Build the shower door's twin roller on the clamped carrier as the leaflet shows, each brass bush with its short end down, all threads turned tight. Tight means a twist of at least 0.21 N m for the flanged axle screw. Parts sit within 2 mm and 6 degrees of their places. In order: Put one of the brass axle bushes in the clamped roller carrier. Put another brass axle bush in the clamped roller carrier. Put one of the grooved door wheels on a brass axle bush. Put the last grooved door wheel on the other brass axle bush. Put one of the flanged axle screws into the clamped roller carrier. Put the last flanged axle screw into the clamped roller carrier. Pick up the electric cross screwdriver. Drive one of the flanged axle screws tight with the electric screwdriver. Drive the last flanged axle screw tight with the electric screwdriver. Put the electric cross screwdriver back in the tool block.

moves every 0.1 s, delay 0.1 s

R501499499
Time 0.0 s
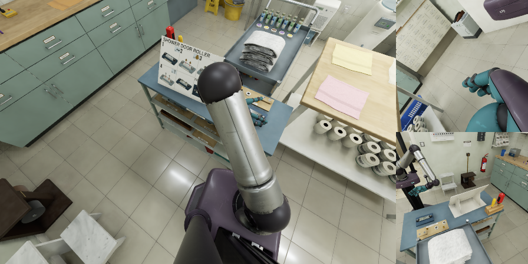C564 R572638343597523503499517402096t515488623i521606624m504606625r487607622l472604602e509563308

Rm500498500
Ri498500500m500481499r500489501l500498501
Ri496500500m500456485r500458494l502476507
R500500498i495500500m502445462r502437467l506446496
Rm502458456r503449447l507439468
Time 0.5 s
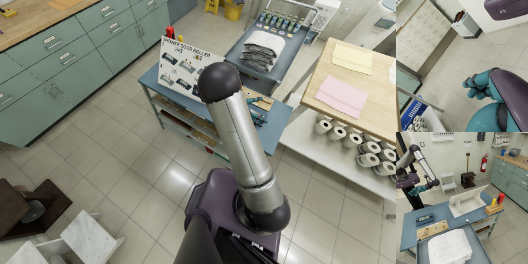C564 R572638343597523503499517402086t515488623i518605624m504573618r487578620l473590608e509563308

Ri498500500m502482469r502476456l505461455
Rr501496479l501489465
Rm500499494l500501483
Rt500501500i500499500m500500495r500501495
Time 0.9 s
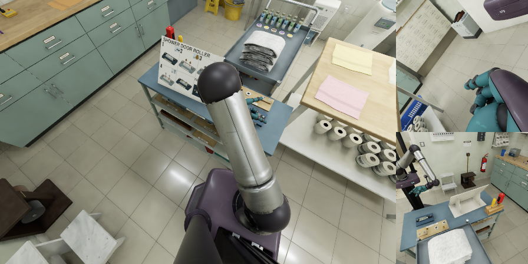C564 R572638342597523503499517402072t515488623i516605624m506544579r490539570l478539564e509563308

R501499499504501501500t500511501i500489501r500501496l501500497
R502499499511503501500t500514501i500488501
R503499499518506502500t500515501i500485501
R504499499522508502500t500513500i500486500
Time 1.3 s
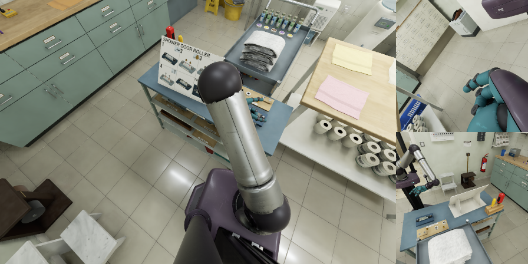C564 R572638343597523503497524403054t515499624i516594625m506544574r490540566l479539560e510561307

R503499499526511503500t500513500i500487500
R501499499530513503500t500513500i500488500
R499499501535518504500t500512500i500488500
R496501502539523504500t500510500i500488500
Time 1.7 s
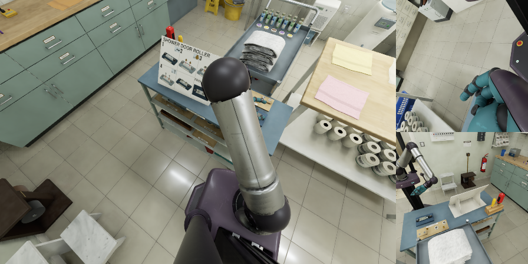C564 R572638343597525498485553417031t515515624i516577625m506544574r490540566l479539560e513555303

R494502505541527505500t500509500i500490500e508483486
R492503507540529504500t500508500i499496500
R489504509538531505500t500503500i499497500
R488506511537533505500i500499500
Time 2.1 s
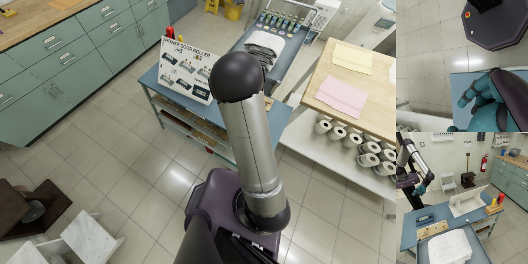C564 R570640344593532481462583458015t515526625i515567625m506544574r490540566l479539560e515550299

R488507513535534505500t500503499i501494499m500500499r500500499l500500499
R488508515533534505500t500501500i500499500m501500500
R488510518531535506500t500505499i500495499m500500499
R488511521531537507500t500508498i500493498m500500497r500500497l500500498
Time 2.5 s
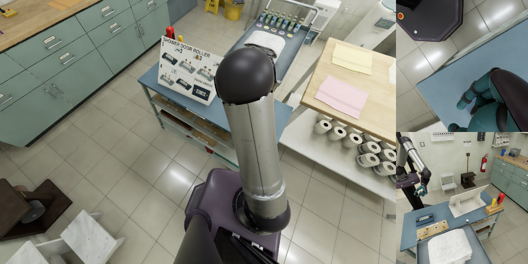C564 R565643349579548462453587512011t515527624i516564625m507544574r490540566l479539559e517547297

R489513524531539507500t499500500i500502500m500500501r500500501l500500501e500500500
R491514526530539507500t500497501r500500501l500500501e497502501
R492515527528539508500m500500502e497504503
R494515528527538509500e499504505
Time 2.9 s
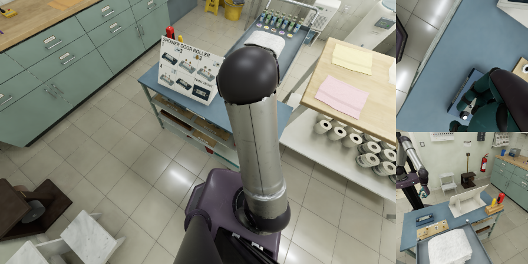C564 R561648357555568452465571561010t515529624i516565625m507543574r490540566l479539559e517547297

R497516530526539510500
R500516531526539510500i499500500
R503517532526540511500
R506518533526540511500
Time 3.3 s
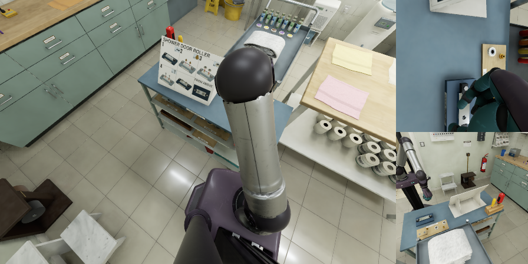C564 R558655368525587458495545589012t515528624i515566625m506544574r490540566l479539560e517549300

R510518533525540512500
R513519533525540512500
R517519532525540513500e507513517
R521519530526540513500e512513517
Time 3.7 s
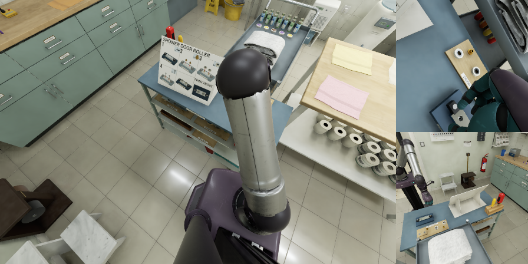C564 R561662381498598481535519592012t515528624i515566625m506543574r490540566l479539560e519553305

R525519527526538514500e523510517
R528519524525537514500e542505516
R530518521524535513500e566500514
R529515517522532512500
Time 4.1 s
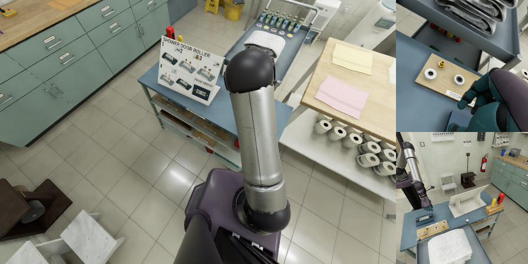C564 R569668392481597516571502570012t515528624i515566625m506543574r490540566l479539560e531555310

R529512513521529510500
R529509511521527510500
R528508509520525509500
R524507507518521509500
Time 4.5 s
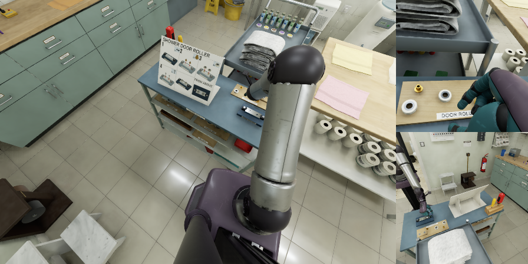C564 R579673398482587546591498541012t515528624i515566625m506543574r490540566l479539560e555558311

R520506504515517507500
R517505502512514506500
R514504500508510504500
R508502500505506502500
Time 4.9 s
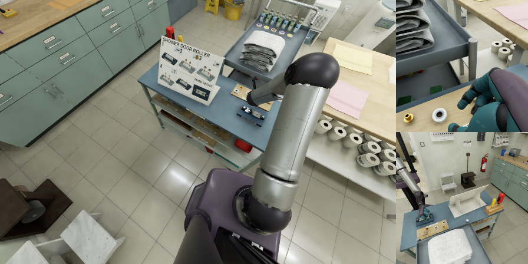C564 R586675400486576563598500521012t515528624i515566625m506543574r490540566l479539560e563563313

hold
hold
hold
hold
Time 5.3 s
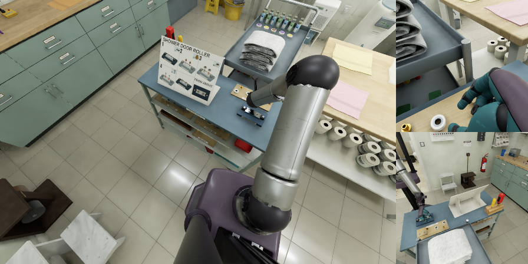C564 R587675400488574566598500518012t515528624i515566625m506543574r490540566l479539560e564564313

hold
R501499498
R501498497
hold
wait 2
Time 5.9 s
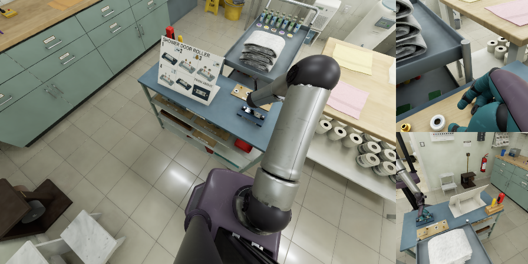C564 R588675400488574566598500518012t515528624i515566625m506543574r490540566l479539560e564563313

R499502503
R497504508
R494508516499499500500
R492511523
R488517534498498500500
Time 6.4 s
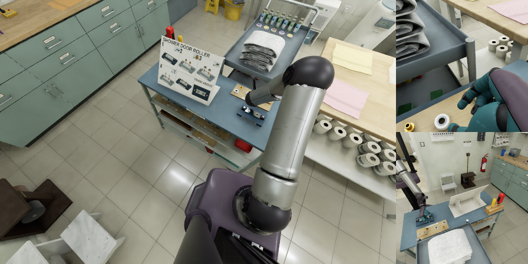C564 R586677405488575565598500519012t515528624i515566625m506543574r490540566l479539560e562567316

R485521542497497499500
R483524546496497499500
R483524544497497499500
R486521537498498499500
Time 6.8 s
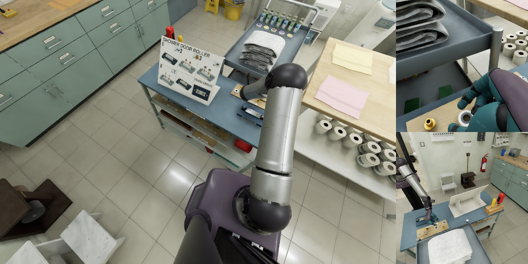C564 R581685420486577562598500522012t515528624i515566625m506543574r490540566l479539560e556579324

R490518529498498499500
R493515520
R495513514
R497511508
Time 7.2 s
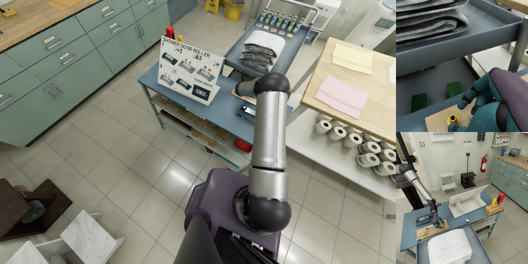C564 R578692428486579560597500524012t515528624i515566625m506543574r490540566l479539560e555589327

R499509503
R500506500
hold
hold
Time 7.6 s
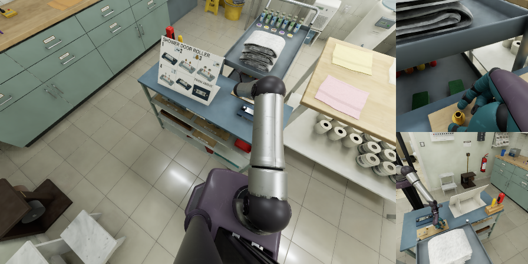C564 R578694430486579560597500524012t515528624i515566625m506543574r490540566l479539560e554592328

hold
R501499498
hold
hold
R501498498
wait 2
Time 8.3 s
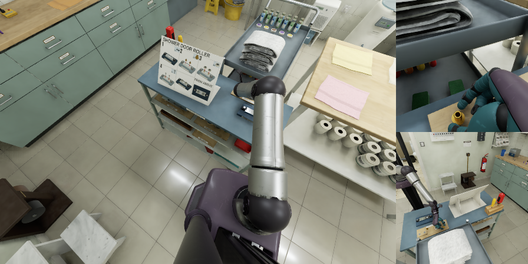C564 R578694429486579560597500523012t515528624i515566625m506543574r490540566l479539560e555592328

hold
Rt500505500i501496500
hold
Rt500505500
Rt500505500i500496500
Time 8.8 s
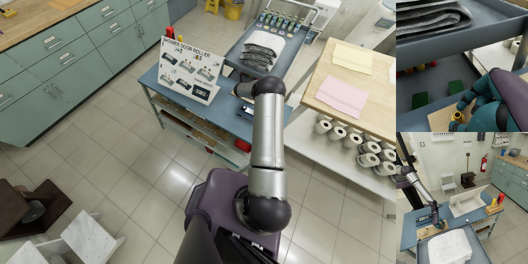C564 R578694429486579560597500524006t515532624i516562625m506543574r490540566l479539560e555592328

Rt500504500i500496500
Rt500505500i500496500
Rt500502499i500499499
Rt500504498i500497498m500500498r500500498l500500498
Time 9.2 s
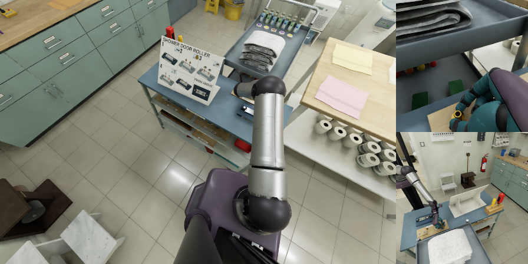C564 R578694429486579560597500524002t516535625i516560626m506543574r490540566l479539560e555592328

Rm500500497r500500497
R501496498t500505499i501495499m500500497l501500497
R501493497m500500497r500500497
R502489492m500500497r500501498l500501498
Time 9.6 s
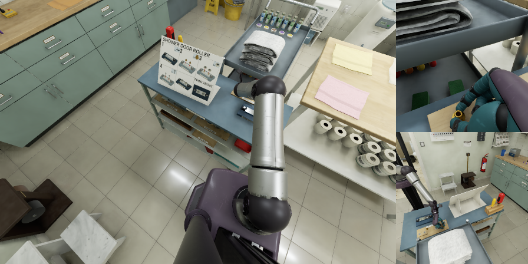C564 R578693429486579560597500523001t515536624i516559625m507544571r490540563l479539557e555591328

R503488485r500501498
R505488475500501500500
R508489466500502500500
R510489455500504500500
